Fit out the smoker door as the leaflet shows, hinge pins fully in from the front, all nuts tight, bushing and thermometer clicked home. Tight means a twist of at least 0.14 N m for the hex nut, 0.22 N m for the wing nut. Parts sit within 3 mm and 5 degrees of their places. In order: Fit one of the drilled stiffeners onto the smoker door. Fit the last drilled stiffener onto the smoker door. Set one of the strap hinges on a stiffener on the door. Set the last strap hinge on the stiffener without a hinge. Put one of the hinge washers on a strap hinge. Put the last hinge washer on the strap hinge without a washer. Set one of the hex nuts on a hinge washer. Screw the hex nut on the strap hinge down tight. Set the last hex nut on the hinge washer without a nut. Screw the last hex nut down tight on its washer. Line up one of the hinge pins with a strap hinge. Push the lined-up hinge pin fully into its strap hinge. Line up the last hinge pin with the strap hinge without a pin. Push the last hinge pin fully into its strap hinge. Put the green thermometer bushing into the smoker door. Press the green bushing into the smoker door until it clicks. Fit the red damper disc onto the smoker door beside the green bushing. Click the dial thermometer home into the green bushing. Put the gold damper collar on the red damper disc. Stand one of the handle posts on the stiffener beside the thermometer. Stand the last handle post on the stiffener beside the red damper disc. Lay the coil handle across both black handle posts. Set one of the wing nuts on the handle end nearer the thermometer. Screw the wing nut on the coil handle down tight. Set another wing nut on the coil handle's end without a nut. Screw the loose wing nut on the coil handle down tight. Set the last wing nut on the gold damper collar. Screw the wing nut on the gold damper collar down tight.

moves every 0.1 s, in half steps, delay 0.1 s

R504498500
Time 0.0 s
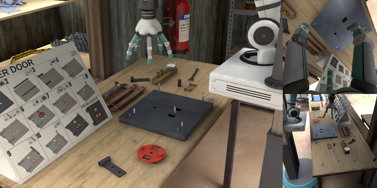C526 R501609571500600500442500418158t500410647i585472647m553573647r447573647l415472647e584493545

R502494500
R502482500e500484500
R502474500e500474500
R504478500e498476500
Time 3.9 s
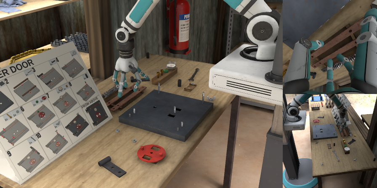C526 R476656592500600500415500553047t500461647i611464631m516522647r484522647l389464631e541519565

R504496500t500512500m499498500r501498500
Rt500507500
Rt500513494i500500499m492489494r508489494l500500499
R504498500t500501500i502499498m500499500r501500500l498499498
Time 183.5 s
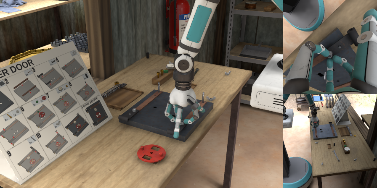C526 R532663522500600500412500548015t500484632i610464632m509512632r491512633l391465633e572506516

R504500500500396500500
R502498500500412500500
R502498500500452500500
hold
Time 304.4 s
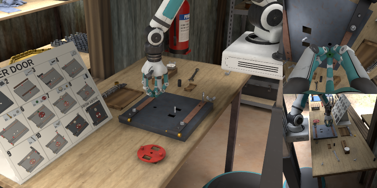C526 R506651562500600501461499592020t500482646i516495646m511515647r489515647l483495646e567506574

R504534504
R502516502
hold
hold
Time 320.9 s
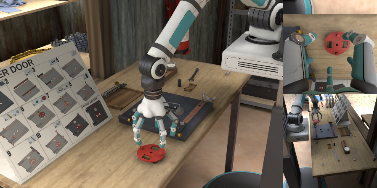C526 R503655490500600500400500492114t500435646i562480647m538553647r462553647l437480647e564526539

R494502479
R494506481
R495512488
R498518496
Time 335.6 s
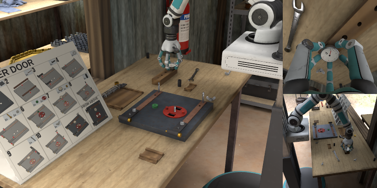C526 R531661670500600500427500568055t500465647i534489647m522530647r479528647l466489647e574515630

Rt500500499i495502500m497495500r501499500l506502500
Ri499500499m496495499l500500499
Rt500506498i495501498m497496498r504495498l505502498
Rt500510497i489503496m494492496r507490495l511504495
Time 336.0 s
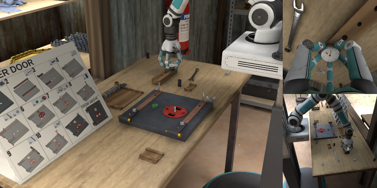C526 R531661670500600500427500568051t500466647i532490647m520527647r480527647l469490648e574515630

Rt500514496i484506494m491488494r511485493l518506493
Rt500514495i484506493m491487493l518506492
R502498500t500513495l517505493
Ri484505493r510485493
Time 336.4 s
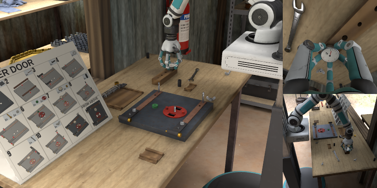C526 R531661670500600500427500568048t500468647i531490647m519526647r481526647l470490647e574515630

hold
hold
R502488500
R502476500
R502460500
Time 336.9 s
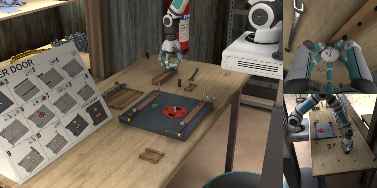C526 R531661670500600500427500568048t500468647i531490646m519526646r481526647l470490647e574514630

R502446498
R501422494
R498404482
R489420445
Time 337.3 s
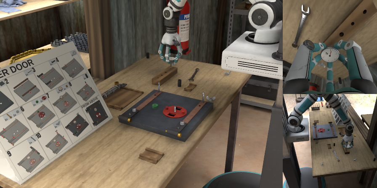C526 R531649669500600500427500568048t500468647i531490646m519526646r481526647l470490647e579508625

R480452404500502498500
R474480381
R472494377
R472500377
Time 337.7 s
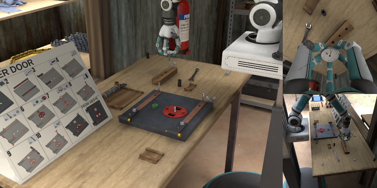C526 R527637652500600501428500569048t500468647i531490646m519526646r481526647l470490647e584499612

R475500375
R475500375498502502500
R473500375
R473500375
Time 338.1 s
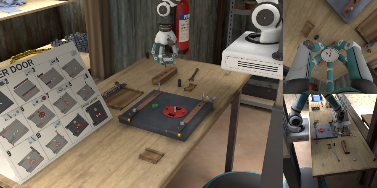C526 R521637625501600501428500569048t500468647i531490646m519526646r481526647l470490647e582497601

R472498377
R472500377
R472500377i484504494
R472500377498502500500
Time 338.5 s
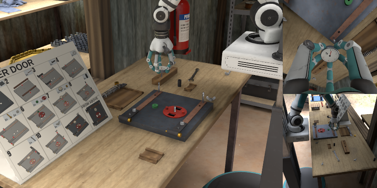C526 R515638598500600501428500570048t500468647i531490646m519526646r481526647l470490647e580497590

R472500377
R474508381
R477522392
R486542433498502502500
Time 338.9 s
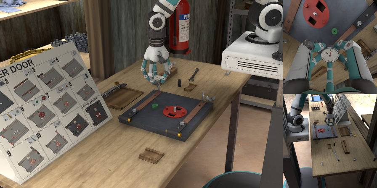C526 R509639571501600501429500570048t500468647i531490647m519526646r481526647l470490647e576499579

R494556475
R500550498
R502536502
R502518500
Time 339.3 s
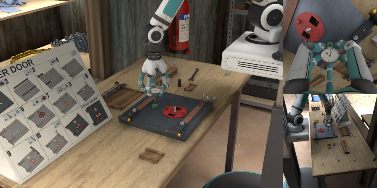C526 R506649562501600500430500571048t500468647i531490647m519526646r481526647l470490647e568505574

hold
hold
R504498502
hold
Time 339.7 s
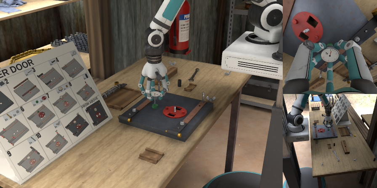C526 R506651562500600500430500571048t500468647i531490647m519526646r481526647l470490647e566507574

hold
hold
Ri484504493r509485493
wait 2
R502500500500498500500t500517493i479505490m488483491r513480489l523507489
R502502500500496500500i477506489m488482490r513479488l524507488
R502504500t500518492
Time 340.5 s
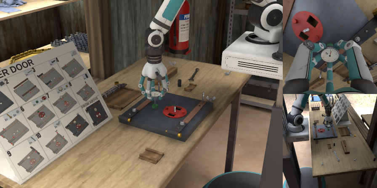C526 R506652562500600500429500570048t500468647i530490646m519526646r481525647l470490647e566507574

R502506500500498502500
R504506500
R504506500
R502504500
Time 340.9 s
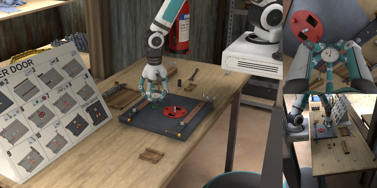C526 R507654562500600500428500569047t500468647i530490646m519526646r481525646l470490647e565508574

R502504502
hold
hold
hold
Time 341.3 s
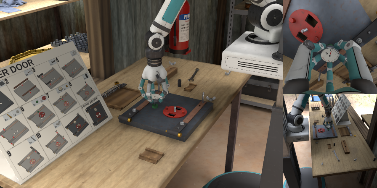C526 R506655562500600500428500569047t500468647i530490646m519526646r481525646l470490647e564508574

R502506500t500525487i468509482m482474483r519472481l533510480
R502516500t500528485i464510478m480471479r522469477l537512476
R502520500t500529485m479470479r522468477
R504518500i464510477
R502520500
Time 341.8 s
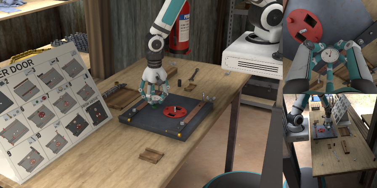C526 R507657562500600500428500569046t500469646i530490646m518525646r481525646l470490646e563510573

R502518500500500500500
R502522500
R502526500t500528485i465512478m479470478r523469477
R502530500
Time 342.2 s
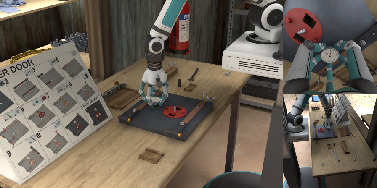C526 R507659562500600500428500569046t500469646i530490646m518526646r481525646l470490646e561511573

R502526500
R502516500
hold
hold
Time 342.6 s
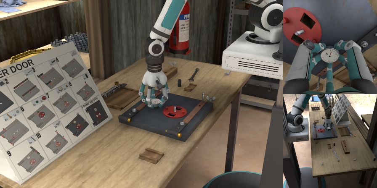C526 R507661562500600500428500569046t500469646i530491645m518526645r481525646l470490646e560512573

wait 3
R502520500t500515494i481506491m489483491r513483491l520507491
R502522500t500499500i499500500m500499500r500499500l501500500
R502520500i501500500m500500501r500500501l500500501
R502516502m501500500r501500500l501500500
R504504502t500499500r501500500l501500500
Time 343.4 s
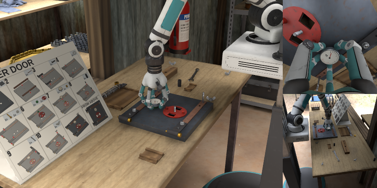C526 R506663562500600500428500569049t500467646i531491646m518527646r480526647l468490647e559513573

R504494502t500497500i503499500m502502499r498503499l497499499
R504492500t500494500i506498501m504505500r496505500l494498500
R502488500r497505500
R502474500i504498501m503503501
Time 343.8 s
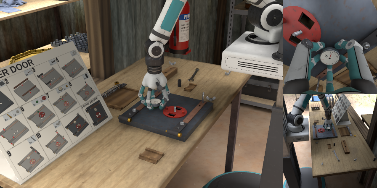C526 R506663562500600500428500569056t500463646i534490646m520529646r478529646l466489646e559513573

R504462502
R504472502l499500500
hold
hold
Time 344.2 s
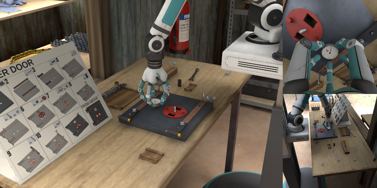C526 R507657562500600500428500569061t500461646i536488647m523531646r477531647l463488647e563510573

hold
hold
R479486538500490500500t500503500i496501500m498498500r502497500l504501500
R453476578500480500500t500506500i493502500m496495500r504494500l507502500
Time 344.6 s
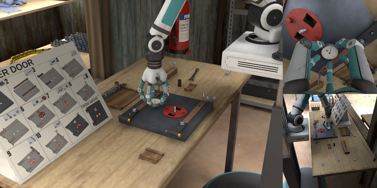C526 R506657563500600500427500569061t500461646i536488647m523531646r477531647l463488647e563510573

R439480601500476500500t500509500i495502500m494492500r506492500l510503500
R437492607500474500500t500504500i495502500m497496500r503496500l505502500
R434498611500474500500t500504500i495502500m497496500r503496500l505502500
R432500611500474500500t500503499i494502498m498496498r503496498l505502498
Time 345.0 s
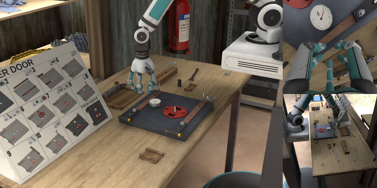C526 R492654585500600500416500554046t500469646i530490647m518525647r482525647l471491647e559512584

R432498611502474500500t500512495i484505492m490486492r510486492l517505492
R434498611502474500500t500501500i499500500m499499500r501499500l501500500
R434498611502474502500t500504498i493502497m496494497r505494497l507502497
R434498611500474502500t500511495i484505492m491488493r510487492l515505492
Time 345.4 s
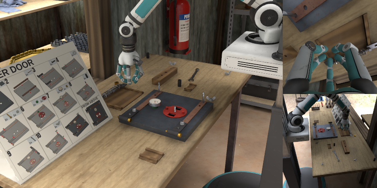C526 R477654609501600500407501537030t500475644i521493644m513518643r487517644l480493644e552521595

R434498609500474502500t500498501i501499501m501501501r499501501l498500501
R439500603502474500500t500494504i509497505m506508505r494508505l490497505
R453512578502478500500
R470526550502484502500t500496502
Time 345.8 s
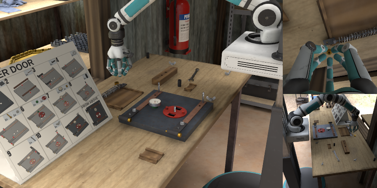C526 R463655632501600500402501518031t500474646i521493645m513518645r487518645l479493645e546535607

R488532523502490502500r498503501
R499530506
R502518500500500502500
hold
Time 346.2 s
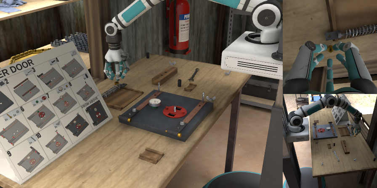C526 R460662636501600500401501512039t500472647i526492647m516523647r484522647l474492647e542544610

hold
hold
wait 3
R500512502t500503500i496501500m498497500r502497500l504501500
R498526502t500502499i497501499m498498499r502498499l503501499
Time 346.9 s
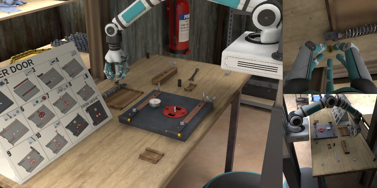C526 R459662636500600500401500512040t500472647i526492647m517523647r484522647l474492647e542544610

R500530502t500506497i491503496m495493496r505493496l509503496
R500520502t500502500i498501500m499498500r501498500l502501500
R502514500t500501500i498501499m499498499r501498499l502501499
R504510500t500504498i494502497m496495497r504494497l507502497
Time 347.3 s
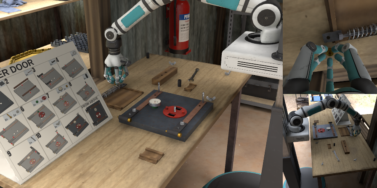C526 R459668636500600500401500512029t500477645i520493645m513518645r487518645l480493645e541549611

R504506500t500500501i501500501m500500501r500500501l499499501
Rt500501500i499500500m499499500r501499500l501500500
Rt500504499i494502498m497496498r503496498l506502498
Rt500511495i485505492m491488492r509488492l515505492
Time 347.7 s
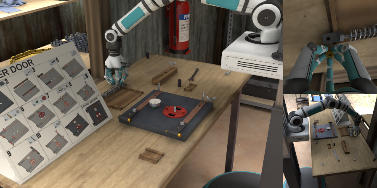C526 R459669636500600500401500512026t500478645i519494645m512517645r488516645l481494645e540550611

Rt500498502i502499502m502502502r499502502l498499502
Rt500494503m504506504r497505503
Rt500497501i499501500m501502501r500501501l500501500
Rt500505498i493503497m496495498r504495497l507503497
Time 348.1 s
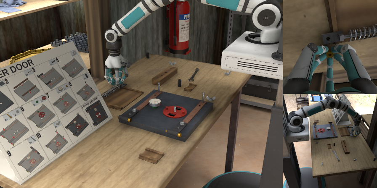C526 R459669636500600500401500512026t500478646i519494646m512517646r488516646l482494646e540550611

Ri492503496m495493496l508503496
hold
Rm498497498
hold
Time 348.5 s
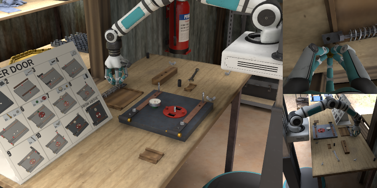C526 R459669636500600500401500512018t500482644i516495645m510514644r490514644l485495645e540550611

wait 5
Rt500501500i497501499m499499499r501498499l502501499
Rt500501500i499500500m500499500r500499500l501500500
Rt500499500i501500500m500501500r500501500l499500500
R502496500m501501500r500501500
R502484500t500498500i501500500r499501500l499500500
R502470500t500498500i501499500m501501500r499501500l499499500
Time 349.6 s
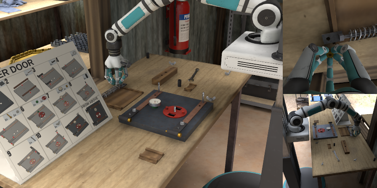C526 R459669636500600500401500512021t500482645i517494645m511515644r489515645l484495645e540550611

R504458500t500495500i505498500m503504500r497504500l495498500
R504456500t500494501i507498501m504505502r496505501l492497501
R502470500t500494501i507498501m504505502r496505501l492498501
R502486500t500496501i505498501m503504502r497504501
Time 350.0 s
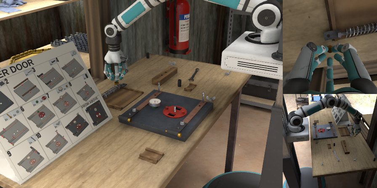C526 R459662636500600500401500512029t500477645i521493645m513518644r487518645l480493645e542545610

Rt500497501i503499501m502503501r498503501l496499501
hold
hold
Ri501500500
hold
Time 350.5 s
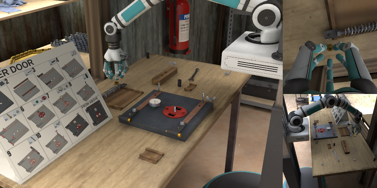C526 R459660636500600500401500512039t500473646i526492647m516522646r484522646l474491646e542544610

hold
R502516500t500503500i496501500m498498500r502498500l503501500
R502532502502500500500t500504500m497497500r502497500l504501500
R502536502t500502500i498501500m499499500r501499500l502501500
R502524500t500503499i495502498m497495498r503496498l505502498
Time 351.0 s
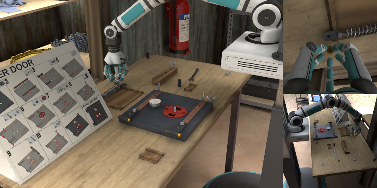C526 R459665636500600501401500512034t500475646i523492647m514520646r485520646l476492646e541547610

R504518500t500501500i499501500m500499500r500499500l501500500
R504512500i497501499m499498499r501498499l503501499
Rt500506498i492502496m495493497r505494497l508502497
R502500500t500500501i500500501m500500501r500501501l500500501
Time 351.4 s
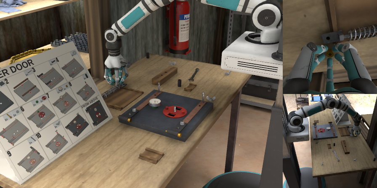C526 R459669636500600501401500512030t500477646i521493646m513518646r486519645l478493646e540550611

Rt500501500i498500500m499499500r501499500l501500500
Rt500497501i505499502m503504502r498503502l496499502
Rt500501500i501500501m500501501r499501501l499500501
Rt500504500i497501501m498498501r501498501l503501501
Ri496501501
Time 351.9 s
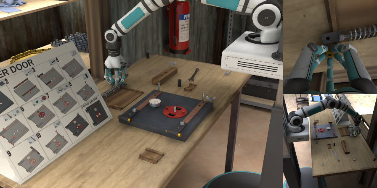C526 R459669636500600501401500512028t500478646i520494646m513518646r487518646l479493646e540550611

Rt500504500i495501500m497496500r502496500l505502500
Rt500504501i495502500m497496500r503496500l505502500
Rt500504500i494502499m497496500r503496500l505502500
Rt500501500i498501499m499499499r501500500l501500499
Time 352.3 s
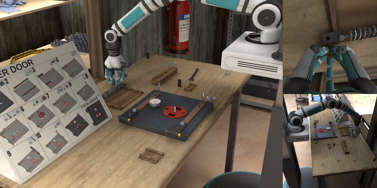C526 R459669636500600501401500512019t500483647i516495647m510514647r489515647l484495647e540550611

Rt500503497i494502496m497495496r503496496l506502496
Rt500506496i490503494m494491494r506492494l510503494
hold
Rr505493496
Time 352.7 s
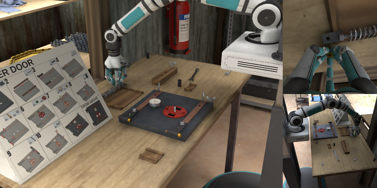C526 R459669636500600501401500512017t500484646i515495647m509513646r490514646l484495646e540550611

hold
Rr504493496
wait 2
R504486500
R504472500
R502450500
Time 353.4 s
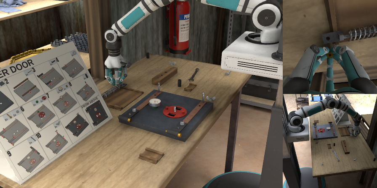C526 R459669636500600501401500512017t500484646i515495647m509513646r490514646l484495646e541549611

R506436497500496500500
R524428474500490500500
R545434448500482500500
R563456423498480500500
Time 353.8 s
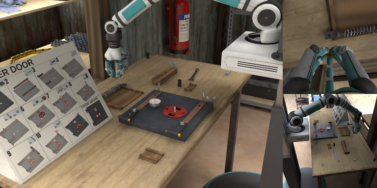C526 R461657634500600501400500508017t500484646i515495647m509513646r490514646l484495646e544539609

R574484410498482500500
R578498404500482500500
R578498404500482500500
R578498404498482498500
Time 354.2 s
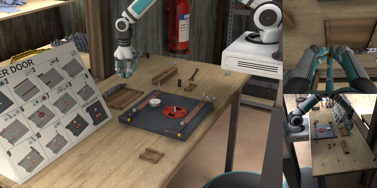C526 R475651615499600501400499494017t500484646i515495647m509513646r490514646l484495646e552522600

R578498404498482498500
R578498404500482500500
R578498404500484500500i492504495m496493496
R578498404498484498500
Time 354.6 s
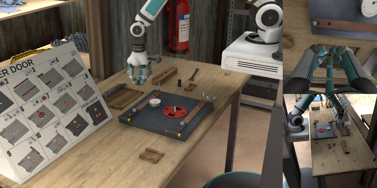C526 R492651594499600501402499480017t500484646i515495647m509513646r490514646l484495646e560512590

R578498404498482498500
R578498404498482500500
R578498404498482500500
R576498408498482500500
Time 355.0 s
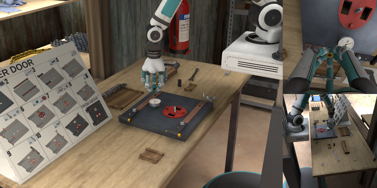C526 R509651573499600501405500468017t500484646i515495646m509513646r490514646l484495646e567505579

R572498412498484500500
R560498427500486500500
R545500446500490500500
R529510470498494498500
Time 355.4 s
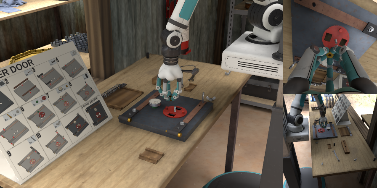C526 R523651555499600501410499457017t500484646i515495646m509513646r490514646l485495646e575501570

R513516487
R504512496498498500500
hold
hold
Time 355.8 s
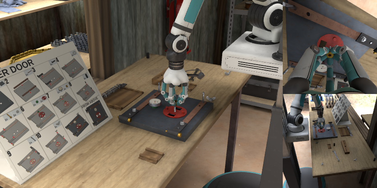C526 R527654550500600500411500454017t500484646i515495646m509513646r490514646l485495646e574502568

hold
Rr503493497l510502495
hold
hold
R502500500
